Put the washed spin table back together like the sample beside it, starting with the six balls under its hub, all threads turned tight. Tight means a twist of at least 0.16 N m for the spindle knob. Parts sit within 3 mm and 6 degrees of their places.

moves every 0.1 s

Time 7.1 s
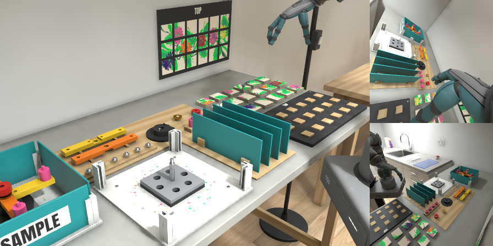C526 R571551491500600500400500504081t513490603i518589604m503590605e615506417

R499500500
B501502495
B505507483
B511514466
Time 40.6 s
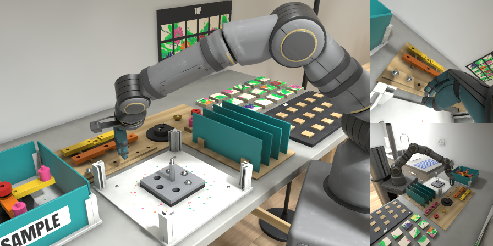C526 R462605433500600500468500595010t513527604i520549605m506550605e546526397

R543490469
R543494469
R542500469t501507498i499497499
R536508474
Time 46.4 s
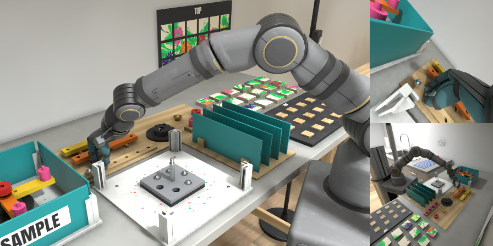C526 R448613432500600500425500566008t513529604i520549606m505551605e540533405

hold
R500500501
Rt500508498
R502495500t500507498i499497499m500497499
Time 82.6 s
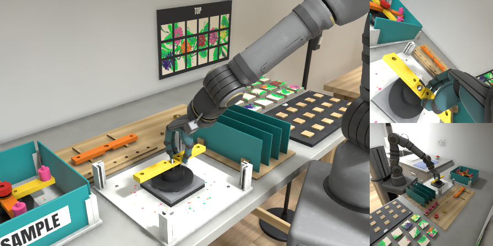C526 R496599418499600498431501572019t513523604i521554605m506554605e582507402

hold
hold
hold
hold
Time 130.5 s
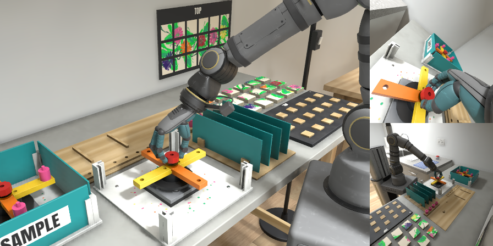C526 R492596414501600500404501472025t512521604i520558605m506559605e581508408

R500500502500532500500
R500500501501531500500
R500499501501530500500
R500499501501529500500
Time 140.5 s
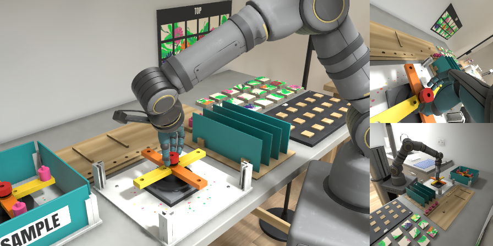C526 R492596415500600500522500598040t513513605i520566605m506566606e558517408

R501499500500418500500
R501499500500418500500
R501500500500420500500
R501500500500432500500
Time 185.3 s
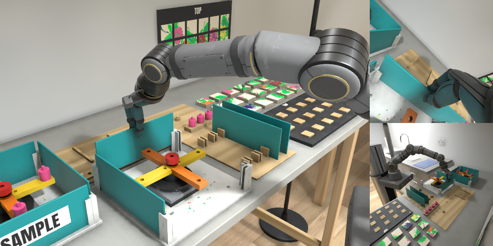C526 R470594436502600501441500581000t512532604i520542606m505545605e554535376

R500521501e497505499
R500512501
R500506501t503513495i499497499m500495498
Rt501504499i500499500m500498500
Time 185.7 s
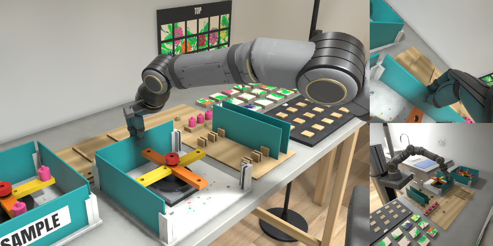C526 R470598436502600501441500581000t512532604i520543606m505545605e553536376

R501499500t500499500i500501500m500501500
Rt500499500
Rt500498500i500502501m500502500
R500499501t500498500i501506502m500503500
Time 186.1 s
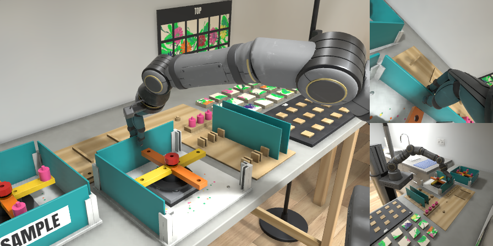C526 R470598436502600501441500581004t512529605i520544606m505546606e553536376

Rt501495500i500508501m500506500
Ri499507499m500506500
Rt501498500
Ri500507499m500502500
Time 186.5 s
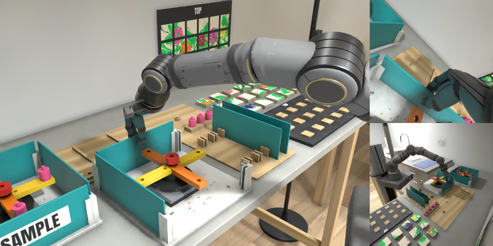C526 R470598436502600501441500581013t513525605i519550606m505552606e553536376

Ri501504499
hold
R501494500
R501485500
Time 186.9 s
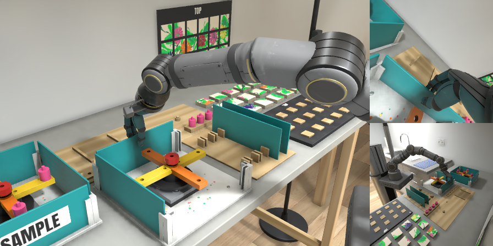C526 R470597436502600501441500581015t513526605i520553605m505553605e553536376

R502472501t500498500i500502500m500503500
R503460502500498500500
R512452506500492500500
R526449511500482500500
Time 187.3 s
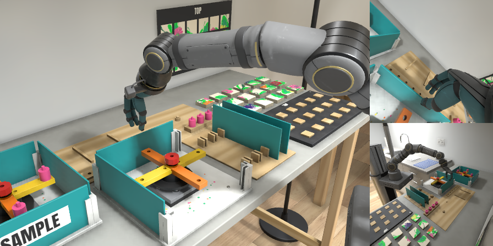C526 R472585437502600501438500579019t513524605i520555605m505555605e556532377

R542455518500471500500
R554466523499462501500
R561480526499457501500
R564491526500455500500
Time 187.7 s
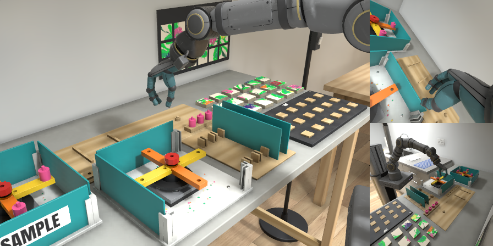C526 R486576442501600500416501554019t513524605i520555605m505555605e572518385

R565499526500453500500
R565504526500453500500
R565507527499452501500
R565508527499453501500
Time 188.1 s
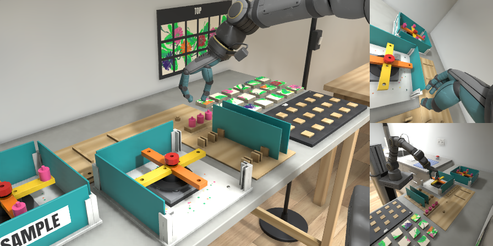C526 R509576451501600501400501501019t513524605i520555605m505555605e584514394

R565509527499453501500
R566510527499453500500
R563514527499454500500
R560520525499457500500e496523537
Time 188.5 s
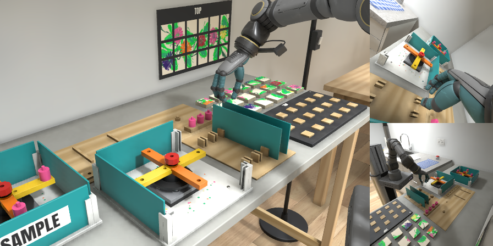C526 R529579459499600501412500452019t513524605i520555605m505555605e586517404

R548525520499466499500
R532527513499477499500
R517522507499488499500
R507514503
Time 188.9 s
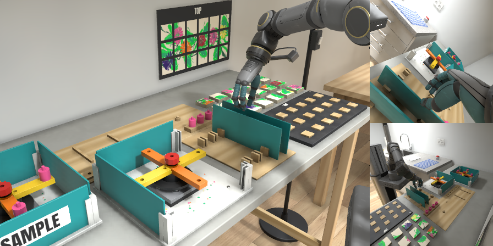C526 R540587463499600500427500432019t513524605i520555605m505555605e585523413

hold
hold
hold
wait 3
R500511500
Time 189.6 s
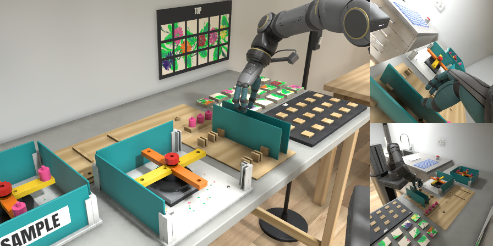C526 R540588464500600500427500431019t513524605i520555605m505555605e585524413

R499522500500499500500
R499530500
R499530501t500504500i500498500m500497500
R499522500t500506500i500495500m500495500
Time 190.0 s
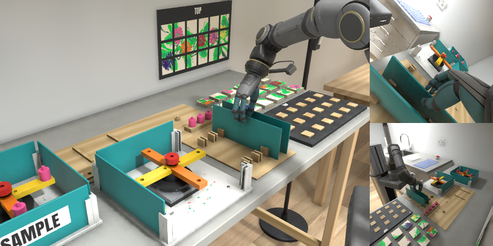C526 R540597464500600500428500430017t513525605i520554605m505554605e584526415

Rt500506500m500495500
Rt500506500i500495500m500494500
R500501500t500505500i500495500m500494500
Rt500505500i500495500m500494500
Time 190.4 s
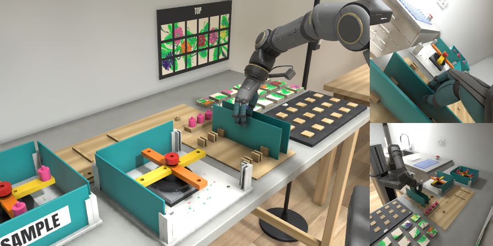C526 R539599463500600500428500430004t513532605i520548605m505547606e583526416

Rt500505500i500495500m500494500
Rt500501500i500495500m500499500
Rt500505498i499498499m500497498
Rt501511496i499497498m499495497
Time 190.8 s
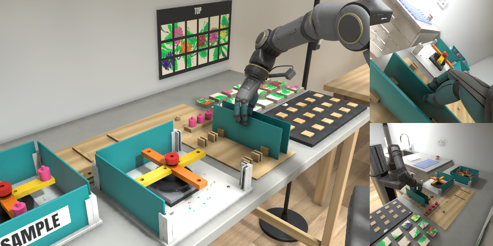C526 R539599464500600500428500430001t513532605i521545606m506546606e583526416

Rt502517493i498495497m499493496
Rt502517493i498494497m499493496
Ri498493497m500492496
Rt501515494
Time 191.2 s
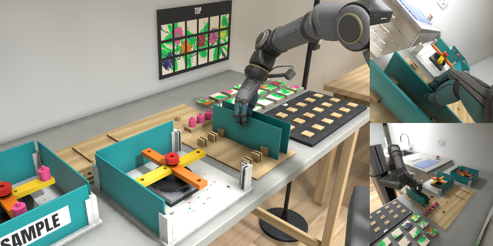C526 R539599464500600500428500430000t513534604i520546605m506546605e583526416

hold
R500494500
R500483500
R499468499500501500500
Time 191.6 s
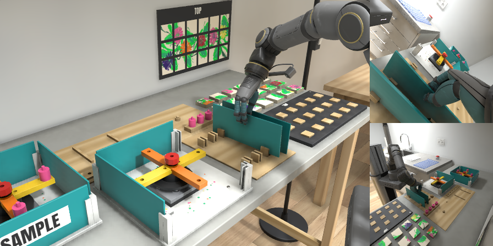C526 R539598464500600500428500430000t513534604i520546605m507546605e584526415

R498452496500503500500
R495442485500510500500
R489438470500519501500
R483445452500530501500
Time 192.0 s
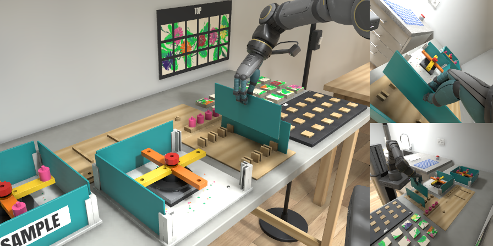C526 R537579459500600500420500440000t513534604i520546605m507545605e587520409

R478457438500539501500
R474472428499545501500
R473484423499548502500
R472494421500549502500
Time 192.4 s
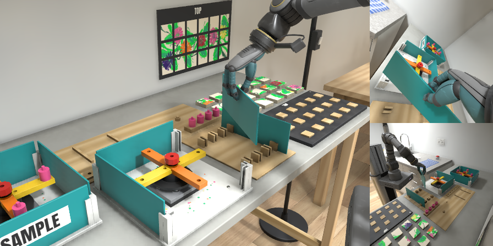C526 R530571440499600501403499477000t513534604i520546605m507545605e600508386

R472500421500550502500
R472503423501549502500
R473503427501547503500
R473505431501545503500e505505459
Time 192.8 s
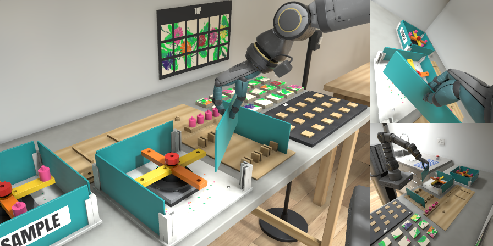C526 R521571412499600503406498535000t513534604i520546605m507545605e613507370

R474512434501543503500
R476520439501539502500
R482526454500529502500
R488525472500518502500
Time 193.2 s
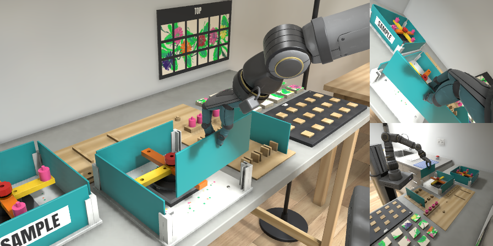C526 R514576396499600505425496566000t513534604i520546605m507545605e609508360

R494518487
hold
hold
hold
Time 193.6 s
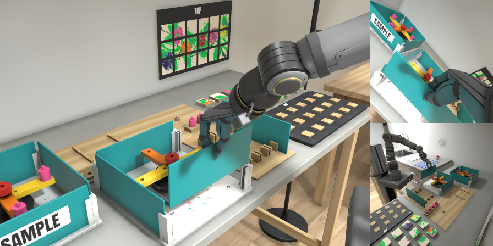C526 R513581393498600505430495572000t513534604i520546605m507545605e607509360

hold
Rt502515494i499494498m498491495
hold
hold
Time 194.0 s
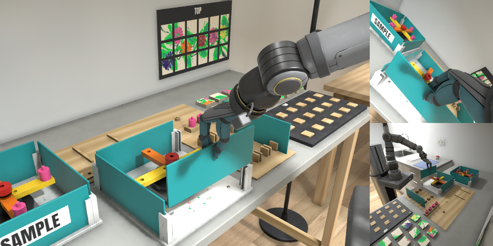C526 R513581392498600505430495572000t513534604i520546605m506545605e607509360

hold
hold
Rt501515494m499492496
hold
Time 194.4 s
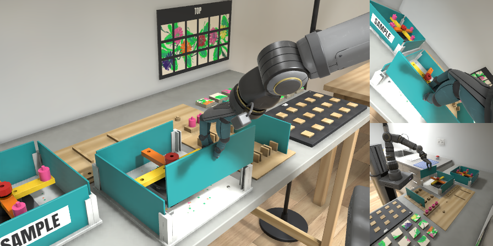C526 R513581392498600504430495572000t513534604i520546605m505545605e607509360

R499500502
hold
hold
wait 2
R500501501499495500500
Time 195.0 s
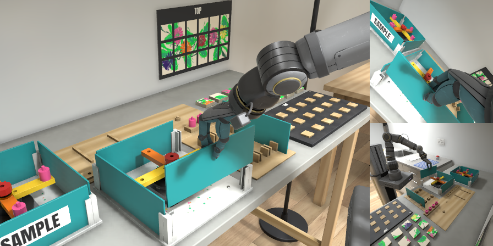C526 R512581393498600504430495572000t513534604i520546605m505545605e606508360

R501502500499491500500
R501502500499491500500
hold
R500503501
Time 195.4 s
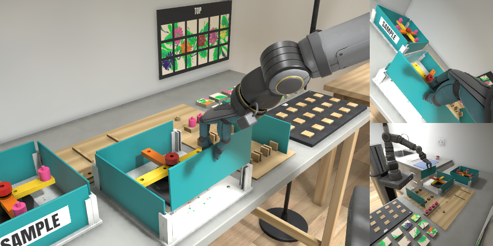C526 R513581392497600504425496566000t513534604i520546605m505545605e608508361

R499505500
R499506500
R498505499
R498505500499499501500t500515494i499492497m500493497
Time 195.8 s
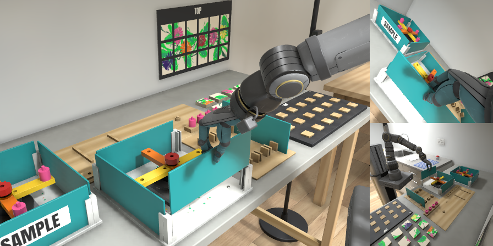C526 R513583392497600503424496565000t513534604i520546605m505545605e607508361

R499506501
R501508501498500502500
R501509502
R501507502
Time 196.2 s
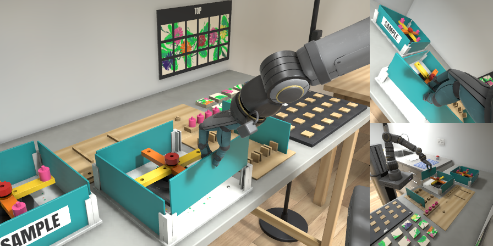C526 R512585392496600502424496565000t513534604i521546605m506545605e606508362

hold
hold
R500500501
hold
hold
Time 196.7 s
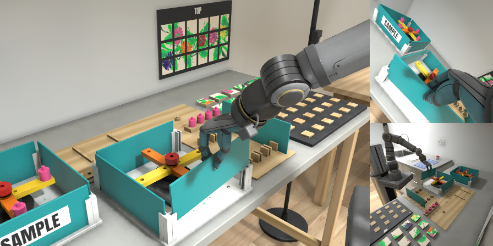C526 R513586392496600502425496566000t513534604i521546605m506545605e606508362

R500493501
R500487501
R500482501
R500483500499499500500
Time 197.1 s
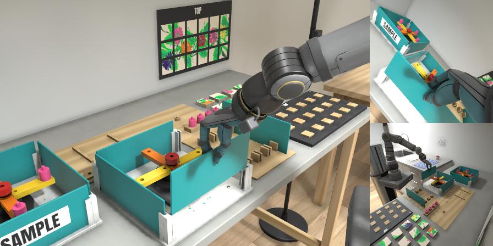C526 R513584392496600502425495566000t513534604i521546605m506545606e607508361

R499487500
hold
hold
hold
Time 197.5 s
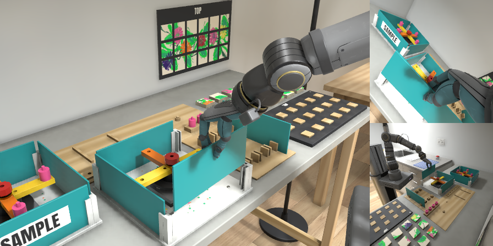C526 R513580392496600501424496565000t513534604i521546605m506545606e609508361

hold
hold
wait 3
R500501501504505499500
R500503501507509498500t501515494m499492495
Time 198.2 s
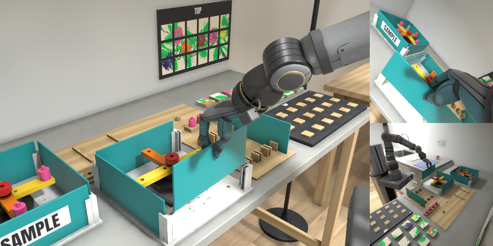C526 R513580392496600501424496565000t513534604i521546605m506545606e608508361

R500503501507509499500
R500502501505506499500
R500503501
R500505501
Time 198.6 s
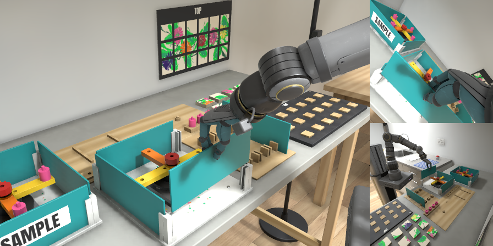C526 R513581392498600508430492571000t513534604i521546605m507545605e606509359

R499506500
R498506499
R498505499499500501500
R499506500498500501500
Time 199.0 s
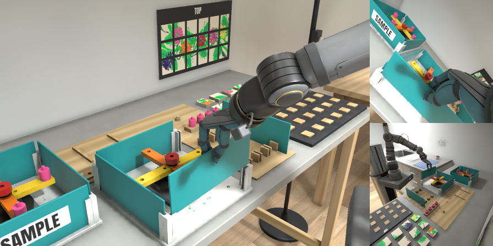C526 R512583392498600509430492571000t513534604i521546605m507545605e605509359

R501508502498500502500
R502509503t502515494i497493497m498492496
hold
hold
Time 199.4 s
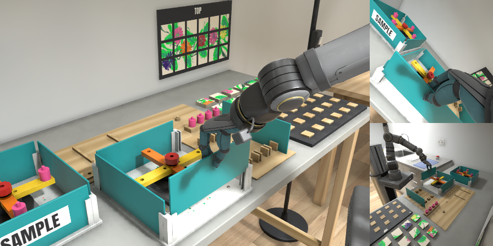C526 R513586392496600507430492571000t513534604i520546605m506546605e605509359

R500501501
hold
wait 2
R500507501499500500500
R500515501498500499500
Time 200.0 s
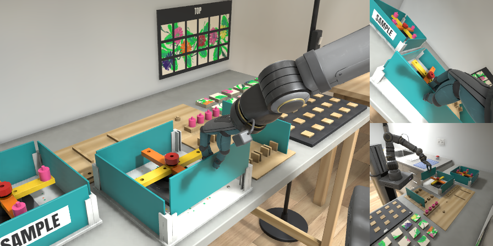C526 R513587392496600507430492571000t513534604i520546605m505546605e605509359

R500525501
R500529501
R499527501
R500521501
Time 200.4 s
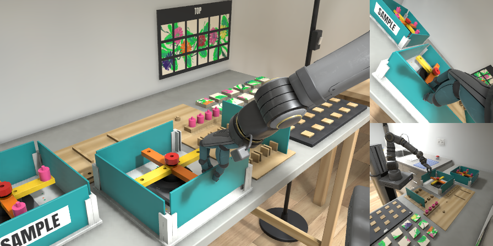C526 R513594392497600505430494571000t513534604i520546605m505546605e600509360

R500513501
Rt501511496i499494498m500494497
Rt500504499i500498499m500498499
Rt500499500i500501500m500501500
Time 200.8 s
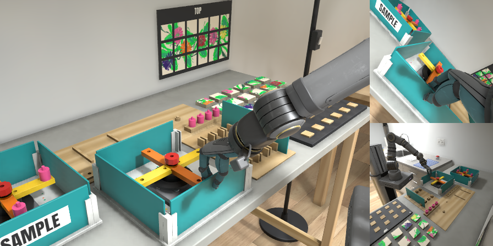C526 R513598392497600505430494571000t513534605i520546605m506546605e598510359

R500499501t500499500i500501500
Rt500498500i500502500m500502500
Rt500498500i500502500m500502500
Rt500494500i500506500m500506500
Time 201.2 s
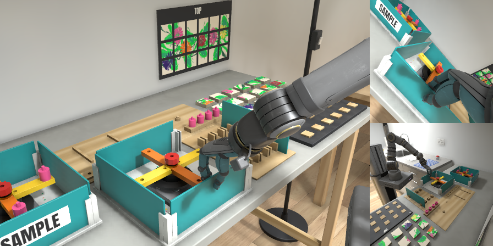C526 R513598392497600505430494571004t513531605i520548605m506548606e598510359

Ri500505500m500505500
Ri500503500
hold
hold
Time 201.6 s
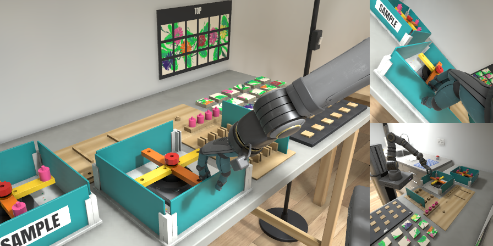C526 R513598392497600505430494571014t513526605i520552605m506553606e598510359

R499489501
R500478501500499500500t500498500i500502500m500502500
R501463504500498500500i500503500
R504454509500495500500t500498500
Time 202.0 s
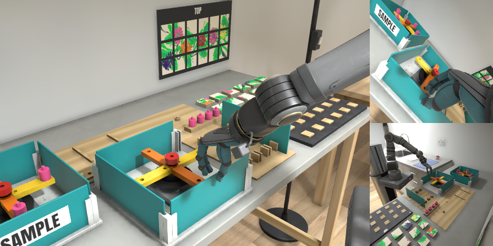C526 R513591393496600505429494570017t513525605i520554605m506554606e602509361

R510451523499488499500e532499499
R517452539499479499500e533499502
R523462554499471499500e529498515
R526475563499465500500e522496529
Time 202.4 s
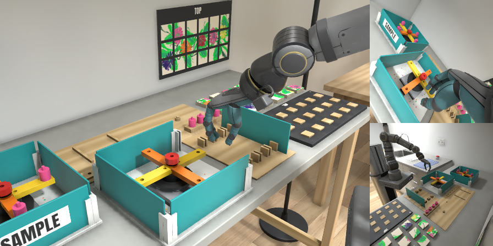C526 R517578401497600503418495557019t513524605i520555605m506555606e612508362

R528489568499463500500
R529499571500461499500
R530505573500460499500
R530509575501459499500
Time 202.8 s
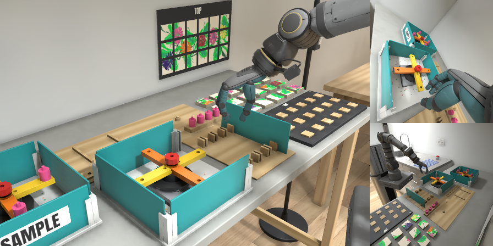C526 R526576422497600500402497520019t513524605i520555605m506555606e613507374

R530510576501459500500
R531510576501459500500
R531510575501458500500
R531511574501458499500
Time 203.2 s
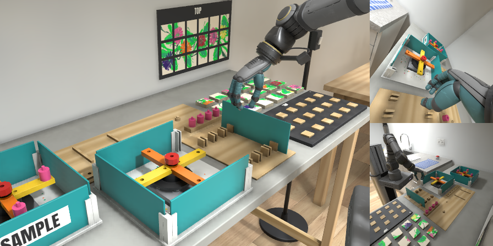C526 R537579448498600499405498470019t513524605i520555605m506555606e596509389

R531514570501459499500
R529517566501462499500
R523520552501470499500
R516522535500480499500
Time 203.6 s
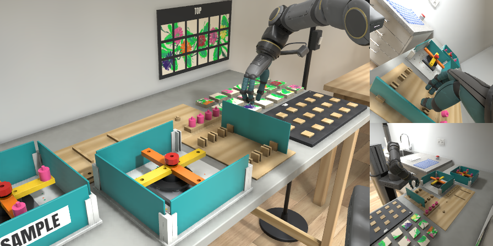C526 R546584468500600500424499436019t513524605i520555605m506555606e585522411

R508517518500489499500
hold
R501504502
hold
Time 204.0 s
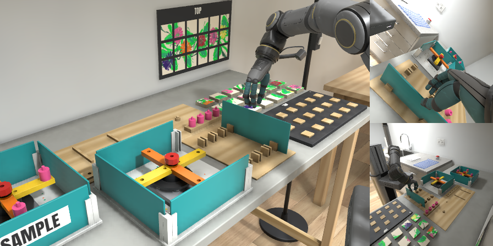C526 R547588471500600500428500431019t513524605i520555605m506555606e583528417

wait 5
R499499500
hold
hold
hold
R499511499
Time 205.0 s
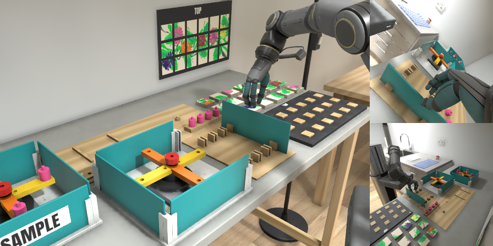C526 R547588471500600500428500431019t513524605i520555605m506555606e583528417

R499521499
R498530499
R498530500t500504500i500497500m500496500
R499522500t500507500i500495500m500494500
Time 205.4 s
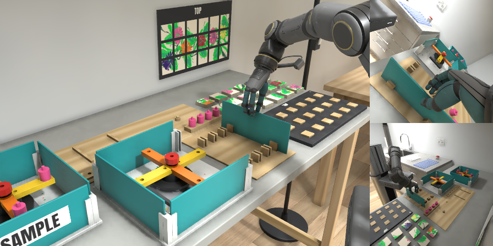C526 R547595471500600500428500431018t513524605i520555605m506554606e582529418

Ri500495500
R500505500t500506500i500495500m500494500
Rt500506500i500495500m500494500
Rt500506500i500495500m500494500
